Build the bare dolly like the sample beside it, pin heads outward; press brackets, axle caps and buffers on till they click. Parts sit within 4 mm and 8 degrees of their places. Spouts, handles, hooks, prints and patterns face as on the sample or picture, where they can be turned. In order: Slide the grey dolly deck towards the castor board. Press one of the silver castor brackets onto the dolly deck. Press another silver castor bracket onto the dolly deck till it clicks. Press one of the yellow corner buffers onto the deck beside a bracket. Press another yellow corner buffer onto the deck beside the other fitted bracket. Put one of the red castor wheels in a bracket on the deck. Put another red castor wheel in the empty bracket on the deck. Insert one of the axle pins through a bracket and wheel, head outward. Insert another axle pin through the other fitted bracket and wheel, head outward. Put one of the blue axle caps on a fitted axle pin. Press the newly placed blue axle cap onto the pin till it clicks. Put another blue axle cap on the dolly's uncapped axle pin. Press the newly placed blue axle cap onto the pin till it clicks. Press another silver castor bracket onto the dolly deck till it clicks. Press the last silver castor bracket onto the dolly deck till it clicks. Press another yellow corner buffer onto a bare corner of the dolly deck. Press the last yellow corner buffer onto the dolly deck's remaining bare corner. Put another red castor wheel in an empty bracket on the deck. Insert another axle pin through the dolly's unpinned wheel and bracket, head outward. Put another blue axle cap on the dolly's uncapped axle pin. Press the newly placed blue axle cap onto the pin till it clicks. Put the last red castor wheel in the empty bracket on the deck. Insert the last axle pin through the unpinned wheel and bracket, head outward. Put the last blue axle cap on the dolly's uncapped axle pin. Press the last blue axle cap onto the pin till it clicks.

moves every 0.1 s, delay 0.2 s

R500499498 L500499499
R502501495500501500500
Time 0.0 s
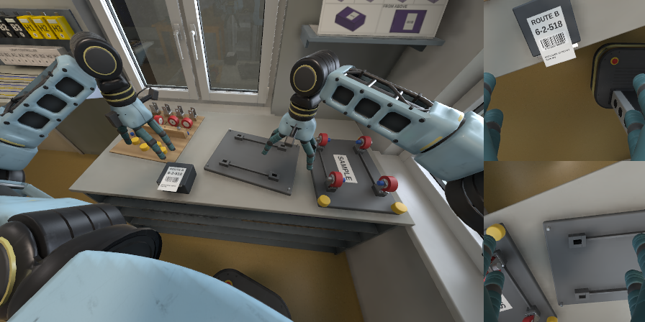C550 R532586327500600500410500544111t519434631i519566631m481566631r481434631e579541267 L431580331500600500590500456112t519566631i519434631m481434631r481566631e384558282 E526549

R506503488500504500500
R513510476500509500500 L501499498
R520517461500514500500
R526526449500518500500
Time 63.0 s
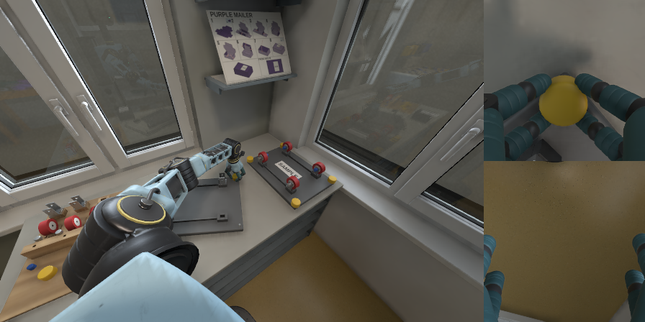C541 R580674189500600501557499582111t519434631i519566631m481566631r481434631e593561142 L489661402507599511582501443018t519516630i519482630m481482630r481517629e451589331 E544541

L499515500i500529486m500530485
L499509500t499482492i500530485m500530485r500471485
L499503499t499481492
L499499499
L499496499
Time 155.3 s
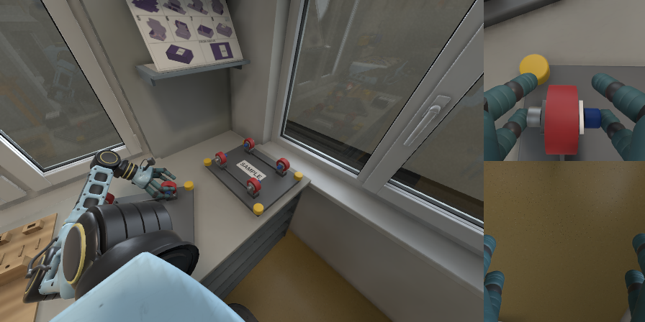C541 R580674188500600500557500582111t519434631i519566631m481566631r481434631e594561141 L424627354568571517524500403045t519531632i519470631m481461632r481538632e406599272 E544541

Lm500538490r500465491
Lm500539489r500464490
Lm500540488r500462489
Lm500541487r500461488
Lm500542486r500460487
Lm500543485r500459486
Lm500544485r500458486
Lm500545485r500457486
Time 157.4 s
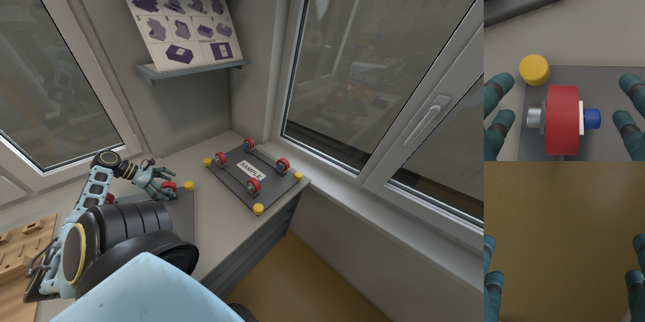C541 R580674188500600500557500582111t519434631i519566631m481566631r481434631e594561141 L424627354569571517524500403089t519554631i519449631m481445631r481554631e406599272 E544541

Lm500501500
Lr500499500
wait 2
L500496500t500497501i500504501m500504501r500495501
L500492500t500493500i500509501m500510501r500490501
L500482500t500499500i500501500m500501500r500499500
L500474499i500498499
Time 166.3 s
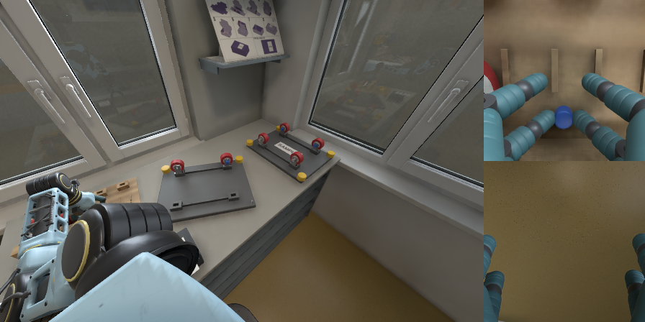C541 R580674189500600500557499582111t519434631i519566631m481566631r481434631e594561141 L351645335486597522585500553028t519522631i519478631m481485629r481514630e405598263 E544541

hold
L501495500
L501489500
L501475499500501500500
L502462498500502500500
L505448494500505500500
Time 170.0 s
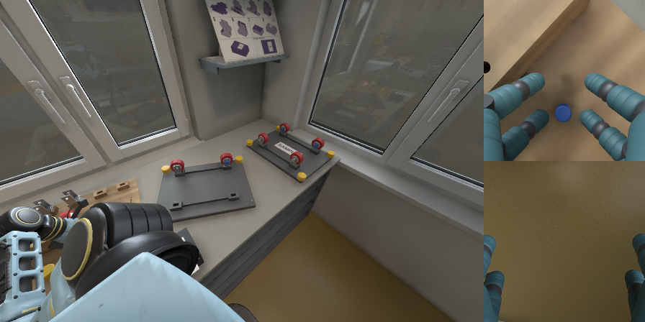C541 R580674189500600500557499582111t519434631i519566631m481566631r481434631e594561141 L375638312514590541596497473033t519525631i519476631m481478630r481523631e420601236 E544541

L498498494532507489500
L498500495530506490500
L498500496526505492500
L499501498519504495500
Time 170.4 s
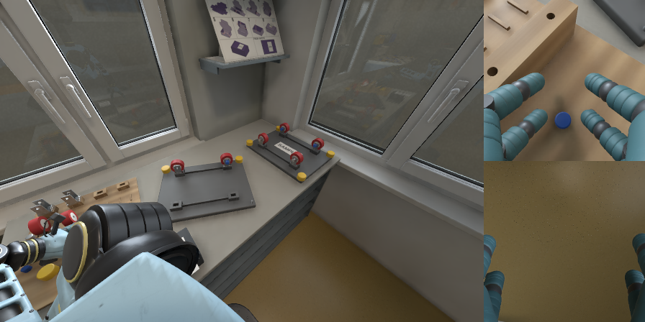C541 R580674189500600500557499582111t519434631i519566631m481566631r481434631e594561141 L375636310531566569593496462033t519525631i519476631m481476631r481524631e425605237 E544541

L500501499512502496500
L500501499506501498500
hold
hold
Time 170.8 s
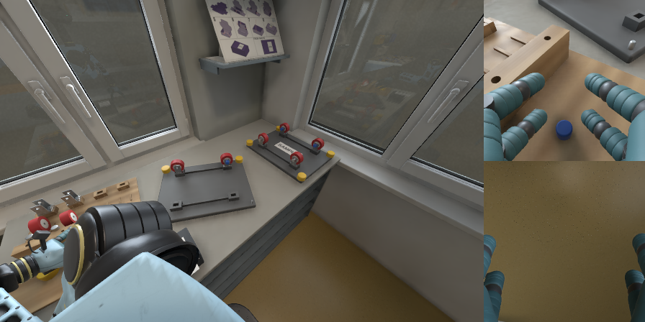C541 R580674189500600500557499582111t519434631i519566631m481566631r481434631e594561141 L375636309539542582590500457033t519525631i519476631m481476631r481524631e425608241 E544541

hold
hold
hold
L500501501
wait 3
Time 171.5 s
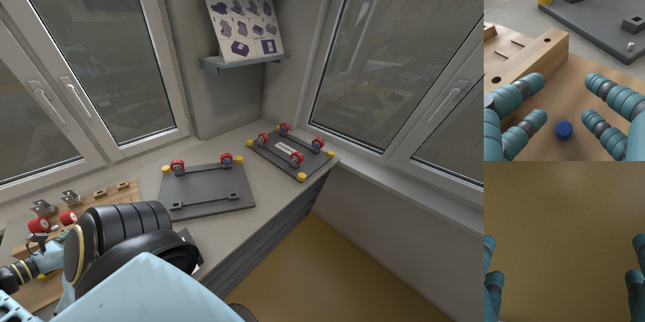C541 R580674189500600500557499582111t519434631i519566631m481566631r481434631e594561141 L374636309539541582590500457033t519525631i519476631m481476631r481524631e425608241 E544541

L501504500t500499500i500502500m500501500r500499500
L501509500t500495499i500507499m500506499r500494499
L500514500t500499500i500501500m500501500r500499500
L500517500t500495499i500507498m500507499r500493499
L500515500t499500500i500499500m500499500r500501500
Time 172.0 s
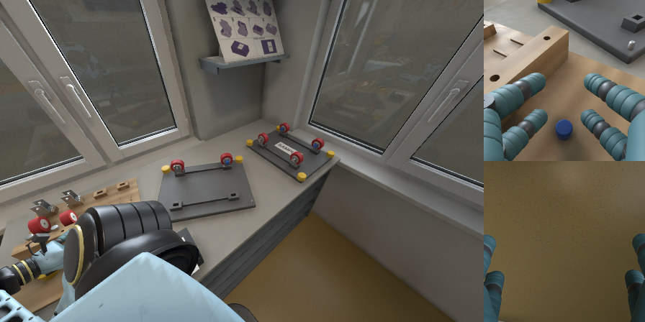C541 R580674189500600500557499582111t519434631i519566631m481566631r481434631e594561141 L375638309539541582590500457027t519522631i519479631m481479631r481521631e425608242 E544541

L500510500t500501500
Lm500497501r500503501
L500502500
hold
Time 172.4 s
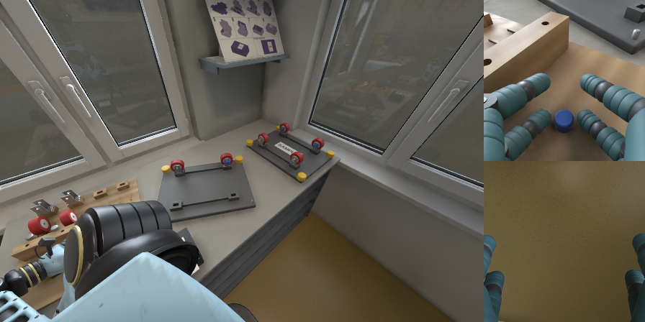C541 R580674189500600500557499582111t519434631i519566631m481566631r481434631e594561141 L374642309540540582590500457025t518521631i519480631m481480630r481521630e425609243 E544541

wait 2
Lm500506500r500494500
Lt500499500m500511497r500489497
Lm500511497r500489497
Lm500511496r500489496
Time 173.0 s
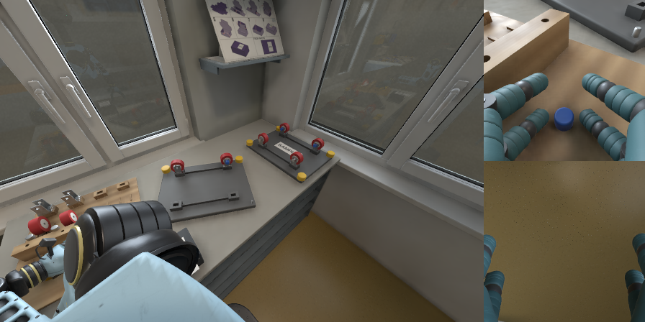C541 R580674189500600500557499582111t519434631i519566631m481566631r481434631e594561141 L374643309539541582590500457028t519522631i519479631m481480631r481520631e425609243 E544541

Lm500511496r500489496
hold
hold
hold
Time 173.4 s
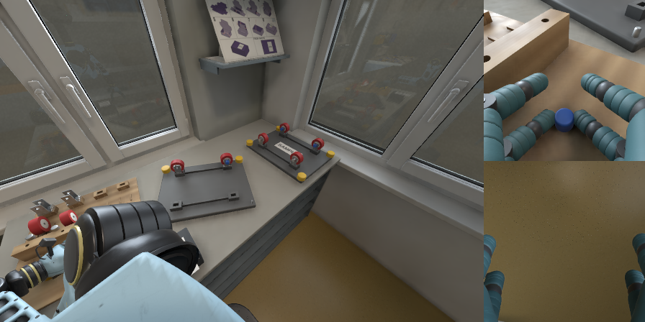C541 R580674189500600500557499582111t519434631i519566631m481566631r481434631e594561141 L374643309539541582590500457027t519521631i519479631m481485630r481515630e425609243 E544541

hold
L501495501500501501500
L502489503500502502500
L506481508501504508500
L511476515503507515500
L518475525504511524500
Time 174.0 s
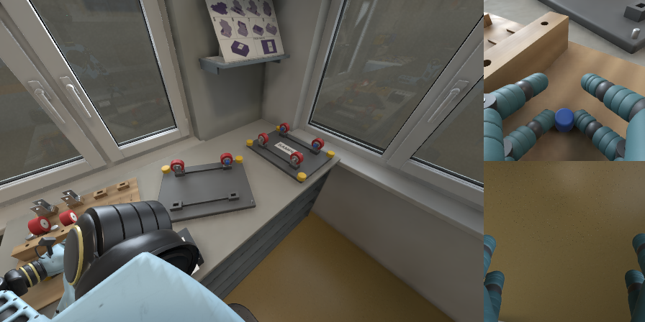C541 R580674189500600500557499582111t519434631i519566631m481566631r481434631e594561141 L375641309540541582590501456027t519521631i519479631m481485630r481515630e425609242 E544541

L524477532505515531500
L528481537506518535500
L529484538506521536500
L529486539506522536500e503506508
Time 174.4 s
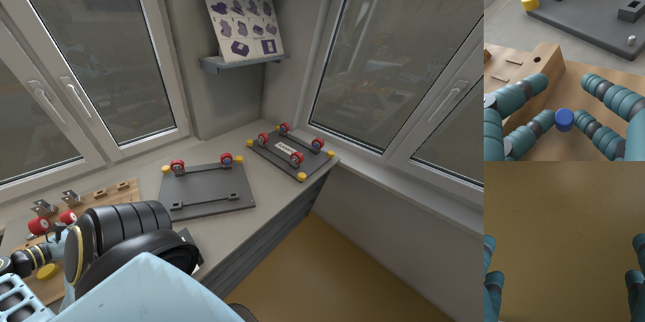C541 R580674189500600500557499582111t519434631i519566631m481566631r481434631e594561141 L380633316538548579581525446027t519521631i519479631m481485630r481515630e428609240 E544541

L529488539505523535500
L529489539504524534500
L529491539504525534500
L529492538503526533500
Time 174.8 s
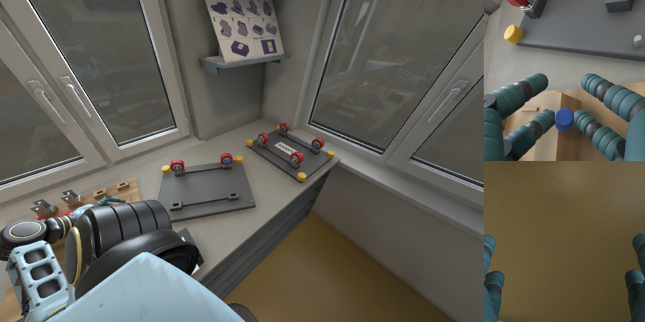C541 R580674189500600500557499582111t519434631i519566631m481566631r481434631e594561141 L390628330534560573545558432027t519521631i519479631m481485630r481515630e429611242 E544541

L529493538503527533500
L529493538502528532500
L529494539502529531500
L529496538501530529500
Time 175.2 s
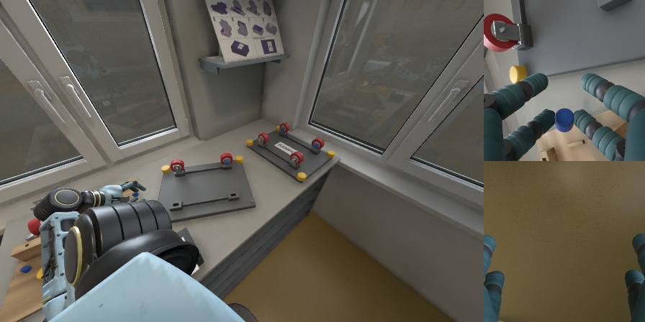C541 R580674189500600500557499582111t519434631i519566631m481566631r481434631e594561141 L402625345528571564489569429027t519521631i519479631m481485630r481515630e422610249 E544541

L529497538500530529500
L529498538500531528500
L529500538499532527500
L528503536499532525500
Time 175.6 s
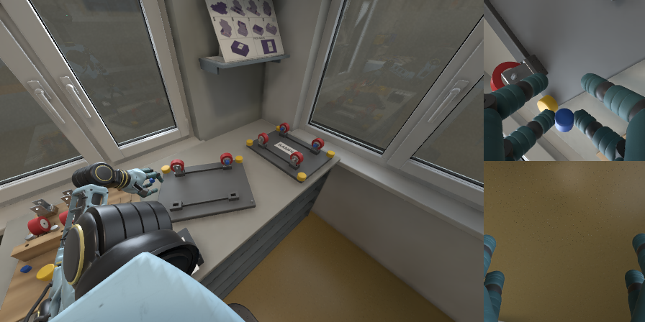C541 R580674189500600500557499582111t519434631i519566631m481566631r481434631e594561141 L412624359522580556440556443027t519521631i519479631m481485630r481515630e412605259 E544541

L525505533498529522500
L519506525499522516500
L512505517499515511500
L507503508
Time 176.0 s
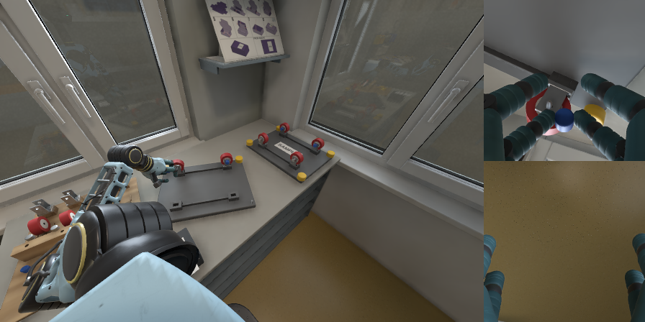C541 R580674188500600500557500582111t519434631i519566631m481566631r481434631e594561141 L421626371516587547410532471027t519521631i519479631m481485630r481515630e405598274 E544541

L503500503500504502500
hold
L499499500500500500500
hold
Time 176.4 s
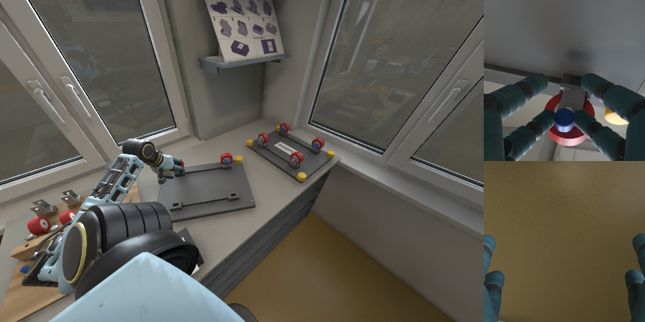C541 R580674188500600500557500582111t519434631i519566631m481566631r481434631e594561141 L424627374514588545405525480027t519521631i519479631m481485630r481515630e405597277 E544541

hold
L500500499
hold
L500502499
L500504500
L500508499501500500500
L500512499
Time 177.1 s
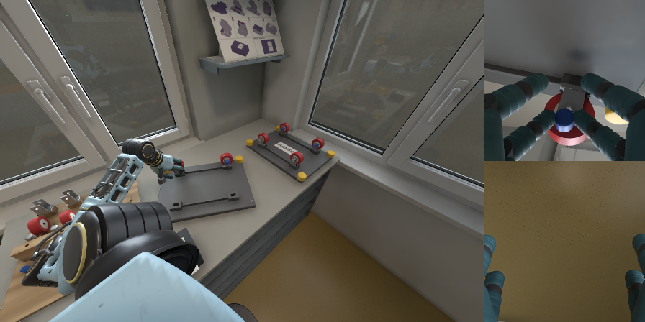C541 R580674188500600500557500582111t519434631i519566631m481566631r481434631e594561141 L424627374514588545405525480027t519521631i519479631m481485630r481515630e405597277 E544541

L500514499
L500512500
L500507502501500500500
L499503503
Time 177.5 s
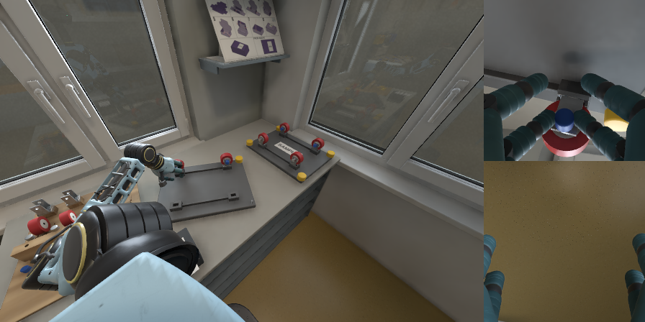C541 R580674189500600500557500582111t519434631i519566631m481566631r481434631e594561141 L424631374514588545405525480027t519521631i519479631m481485630r481515630e405598275 E544541

L499501504
L499500505
L499500505
L499500506
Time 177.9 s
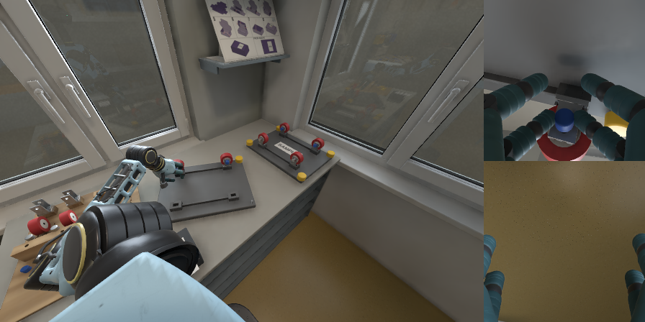C541 R580674188500600500557500582111t519434631i519566631m481566631r481434631e594561141 L423633375514588546405526480027t519521631i519479631m481485630r481515630e406599276 E544541

L499499505
L499499504
L499500503
hold
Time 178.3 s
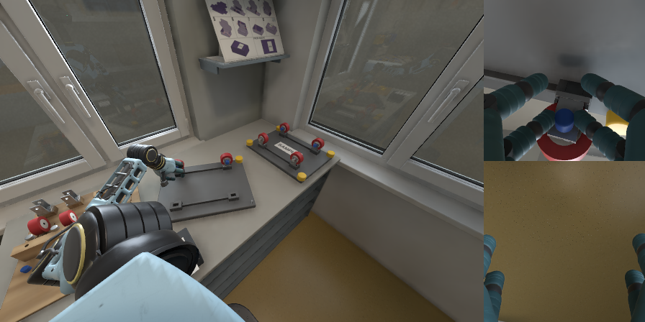C541 R580674188500600500557500582111t519434631i519566631m481566631r481434631e594561141 L423633377514588546405526480027t519521631i519479631m481485630r481515630e406598278 E544541

hold
hold
Lm500508497r500492497
Lm500503499r500497499
Lt500501500i500499500m500499500r500501500
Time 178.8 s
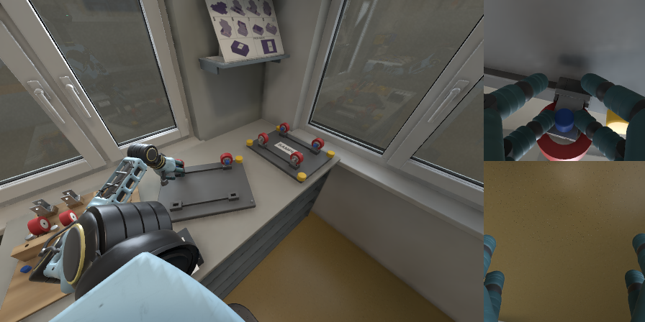C541 R580674189500600500557500582111t519434631i519566631m481566631r481434631e594561141 L423633378514588546405526480027t519521631i519478631m481485630r481516630e406598278 E544541

L500499500t500504500i500496500m500497500r500503500
L500495500t500506500i500494500m500495500r500505500
L500490500499499500500t500516500i500484500m500478500r500521500
L501484501497495498500t500525500i500474500m500469501r500531501
L501479502494489496500t500520500i500479500
L502479506490480493500
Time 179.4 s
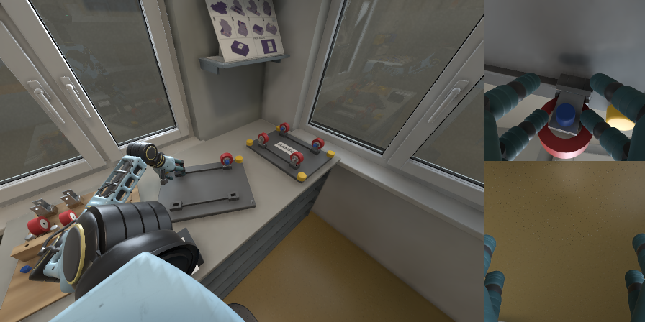C541 R580674188500600500557500582111t519434631i519566631m481566631r481434631e594561141 L423630378514588546406526479049t519533631i519468631m481472631r481528631e405598279 E544541

L501480509487472491500
L502484511485466490500
L502487512484463491500
L502491512484462492500m500499500
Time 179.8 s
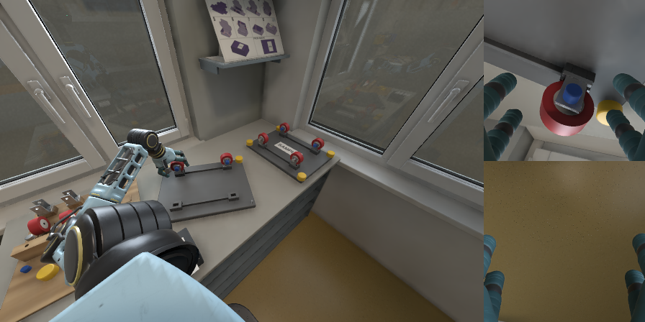C541 R580674188500600500557500582111t519434631i519566631m481566631r481434631e594561141 L423623380511593536420529448081t519549631i519451631m481452631r481549631e406595289 E544541

L502496512484462493500
L502500512485461494500
L502503512486461496500
L502505512486460498500
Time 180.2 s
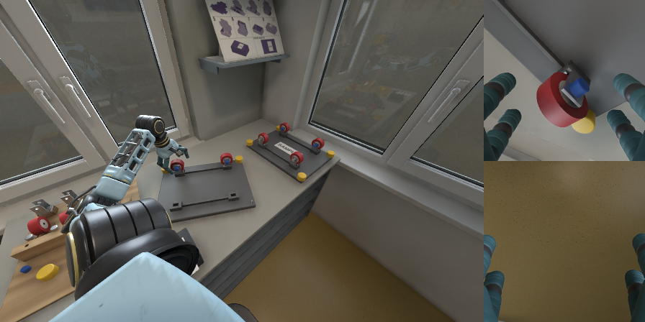C541 R580674188500600500557500582111t519434631i519566631m481566631r481434631e594561141 L424621384507597522451523416082t519549631i519451631m481451631r481549631e408591299 E544541

L502506512487461499500
L501508510489465500500
L501510508491471501500
L501513505494481501500
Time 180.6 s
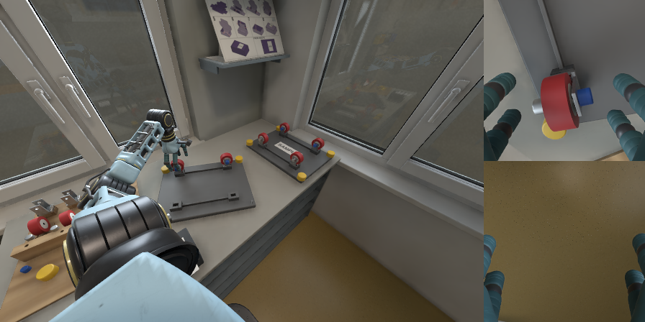C541 R580674188500600500557500582111t519434631i519566631m481566631r481434631e594561140 L425623388502600507497507400082t519549631i519451631m481451631r481549631e412586310 E544541

L500514503497489501500
L500513501
L500509500
L500505499
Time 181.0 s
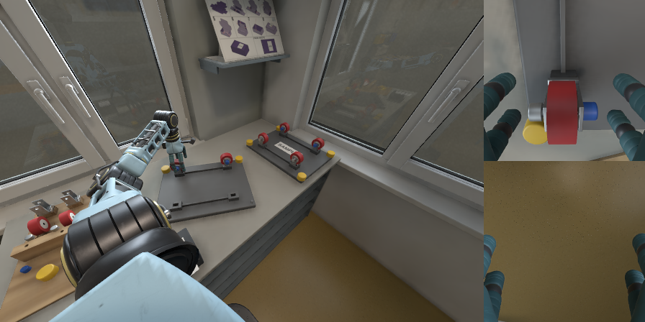C541 R580674188500600500557500582111t519434631i519566631m481566631r481434631e594561140 L425629390500600499520499402082t519549631i519451631m481451631r481549631e416583315 E544541

hold
hold
hold
hold
